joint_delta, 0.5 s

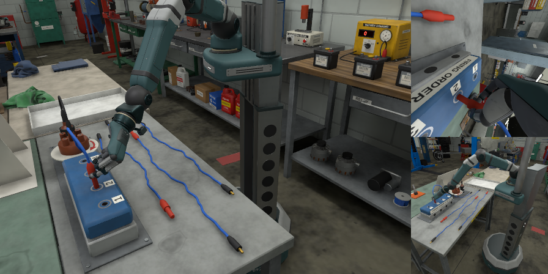R joints -49 62 78 -19 -74, 583 549 979, 82 6 -56, -16 98 -13, 7, tips 18 32 124, 16 62 125, 7 45 62. Torso joints 767. Base. Camera 415 1296 1414, -17 -88 -45, -98 21 -5

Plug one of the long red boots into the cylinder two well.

R499525493482500493t499519493i503480492m500500501 B500500500
